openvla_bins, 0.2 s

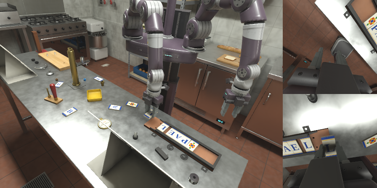R 51 100 888, -6 82 56, -75 -42 52, 36. L 419 94 801, -6 83 56, -99 -12 7, 43. Base. Camera 639, 6 -83 -55

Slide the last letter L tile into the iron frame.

133 137 128 128 128 128 82 128 128 128 128 128 128 117 128 128 128
